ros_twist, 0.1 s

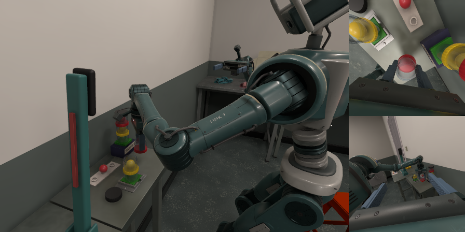R 346 -98 1163, 5 100 -7, 100 -5 -1, 110. L 482 326 898, 1 1 -100, 86 -51 1, 47. Base. Camera -34 788 1301, 56 -74 -38, -79 -62 4

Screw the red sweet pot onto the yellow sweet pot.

right_twist: {linear: {x: 0.000, y: 0.000, z: 0.000}, angular: {x: 0.00, y: 0.00, z: 0.00}}
right_gripper: {position: 0.110}
left_twist: {linear: {x: -0.103, y: 0.127, z: 0.159}, angular: {x: -0.03, y: 0.00, z: 1.94}}
left_gripper: {position: 0.043}
cmd_vel: {linear: {x: 0.000, y: 0.000}, angular: {z: 0.00}}
